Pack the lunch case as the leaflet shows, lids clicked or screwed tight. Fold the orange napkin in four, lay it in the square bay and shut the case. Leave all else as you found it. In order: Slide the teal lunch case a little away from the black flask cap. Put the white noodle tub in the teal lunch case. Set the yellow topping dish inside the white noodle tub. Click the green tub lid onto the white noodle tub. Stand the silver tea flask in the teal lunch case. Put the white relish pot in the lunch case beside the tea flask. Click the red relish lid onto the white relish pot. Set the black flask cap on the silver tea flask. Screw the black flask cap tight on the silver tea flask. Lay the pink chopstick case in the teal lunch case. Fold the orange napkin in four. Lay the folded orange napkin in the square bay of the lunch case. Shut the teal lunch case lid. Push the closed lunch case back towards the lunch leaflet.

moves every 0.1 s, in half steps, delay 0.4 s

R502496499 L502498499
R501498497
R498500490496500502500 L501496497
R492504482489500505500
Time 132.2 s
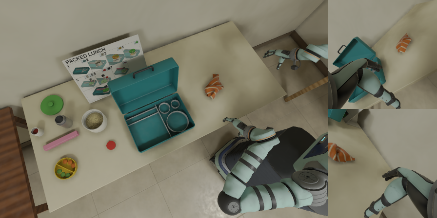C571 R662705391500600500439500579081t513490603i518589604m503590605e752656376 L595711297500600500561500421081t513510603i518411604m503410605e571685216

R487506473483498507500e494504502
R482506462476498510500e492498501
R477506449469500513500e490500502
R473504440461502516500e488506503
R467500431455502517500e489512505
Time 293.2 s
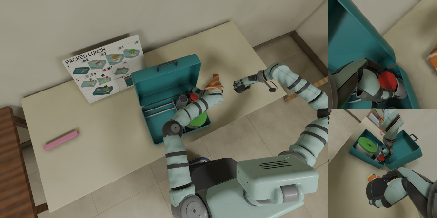C571 R620720358500600500401500511053t514509605i518575607m503574606e691674303 L556739351500600500569500428045t512492605i518435605m503435605e516682286

Rt500531493 L498496496
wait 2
L498498494t504465491m502512497
L498504494
L498508496
L498508496t502472495i498520496m500510498
L498508494t502475495i498518496m500509498
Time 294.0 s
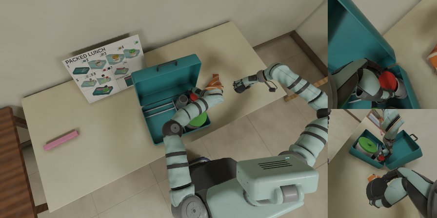C571 R620720358500600500401500511053t514509605i518575607m503574606e691674303 L556739351500600500569500428045t512492605i518435605m503435605e516682286

L498508494
L498506496
L498504496t501473495i499519496
L498504496t502469493i499521495m501510497
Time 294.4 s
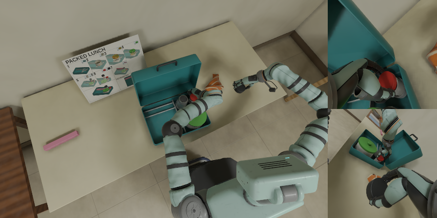C571 R620720358500600500401500511053t514509605i518575607m503574606e691674303 L556741351500600500569500428045t513492605i518435605m504434605e515683286

L498504496t502466492i499523494m501511497
L499504498t502465491i500524494m501512497
L499504498
L498504496
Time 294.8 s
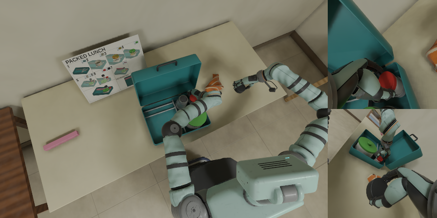C571 R620720358500600500401500511053t514509605i518575607m503574606e691674303 L555743351500600500569500428045t513492605i517435605m504435605e515685285

L498504496
L500504496t501469493i499522495m500510497
L498502496t500475496i499518497m500508498
L498504496i499518496
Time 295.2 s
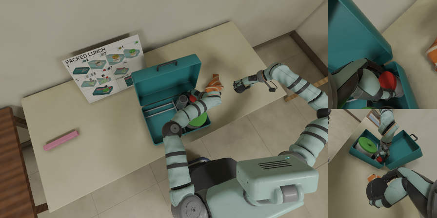C571 R620720358500600500401500511053t514509605i518575607m503574606e691674303 L555745351500600500569500428045t513492605i518435605m505435605e515686285

Rt499531492 L498506496t501472494i499520495m500510497
L498508496t501468493i499523494m500511497
L498510496t502465491i499524493m500512497
L498510496
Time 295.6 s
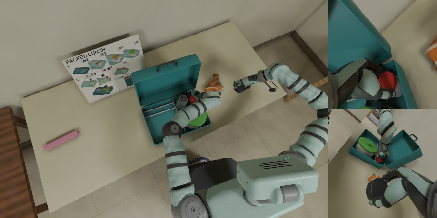C571 R620720358500600500401500511053t514509605i518575607m503574606e691674303 L556746351500600500569500428045t513492605i518435606m504435605e516687285

hold
hold
L498502496t501475495i499517496m501508498
Rt502531493 L498496496t500493500i500505500m500502500
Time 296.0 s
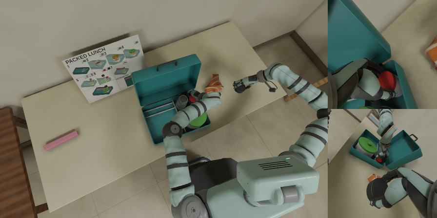C571 R620720358500600500401500511053t512509605i518575607m503574606e691674303 L556747351500600500569501428045t513492604i518435605m504435604e516687285

L498496496t500501500i500499500m500499500
L498494496t500501500i500499500m500499500
L500478494t500501500i500498500m500498500
L500462496t500501500i500498500m500498500
L498458496t500504500i500493500m500493500
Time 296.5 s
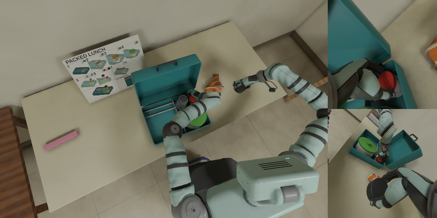C571 R620720358500600500401500511053t512509605i518575607m503574606e691674303 L556746351500600500569500428046t513493604i518435605m504435604e516687285

L498462496t500502500
L499472498t499500500
Rt503531493i498486500 L499484498t500498500i500499500
L498490496
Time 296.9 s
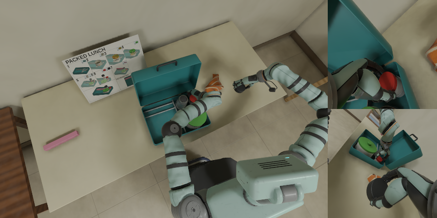C571 R620720358500600500401500511053t512509605i518575607m503574606e691674303 L556742351500600500569500428051t513495604i518432606m504433605e515684285

Lm500500501
Lt500499500
hold
hold
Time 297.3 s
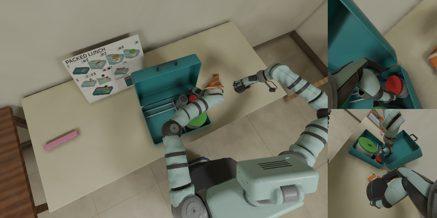C571 R620720358500600500401500511053t512509605i517575607m503574606e691674303 L556737351500600500569500428058t513497604i518426606m504427605e515681285

L499470498t500505500i500494500m500494500
L497446497499500498500t500506500i500493500m500493500
L491448493505504491500
R494496496 L485458491513508484500t500503500
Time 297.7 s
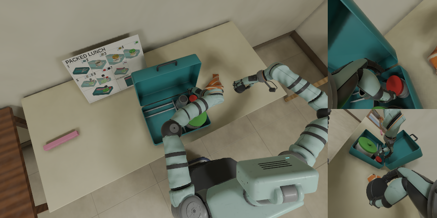C571 R620720358500600500401500511053t514509605i517575607m503574606e691674303 L556737351500600500569500428057t513496604i518427606m504426606e515681285

R468496492500496500500 L474468489517510478500
R442496485500492500500 L466476486519510473500
R421496481502488499500 L460486482519512473500
R408494478502486499500t500531492m502482496 L456494482519512473500
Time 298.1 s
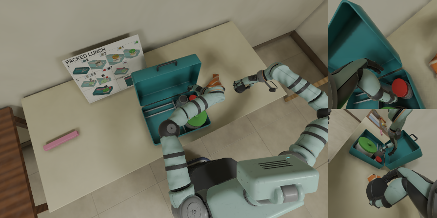C571 R620720358500600500401500511053t514509605i517575607m503574606e691674303 L555727350504600503567499426068t513501604i518420606m504420606e511677285

R403492475500484500500 L456500482519512473500
R403492475501482502500 L457502481519514473500
R405492479501482502500e428508541 L457504481519514473500
R403490480501482502500 L456506482519512473500
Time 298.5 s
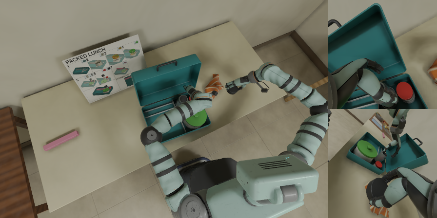C571 R604720355500600500400500502053t513509605i517575607m503574606e683676310 L547723348527595518559498420070t513502604i518420606m504420606e488680275

R403488480500480500500 L456506482519512473500
R403488480500478500500 L456506484518512471500
R404488482501476502500 L458506483518512471500
R402486484503476501500 L457506481521510472500
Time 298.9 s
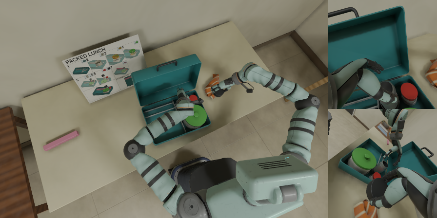C571 R582719350500600500401500488053t513509605i517575607m504574605e668678319 L538724344548583527551499414070t513502604i518420606m504420606e472689262

R403488486503476501500 L457508481521510472500
R405492485501474502500 L459510480520510470500
R415506488501474502500 L462510481519510473500
R429522491503478501500 L464510482517508473500
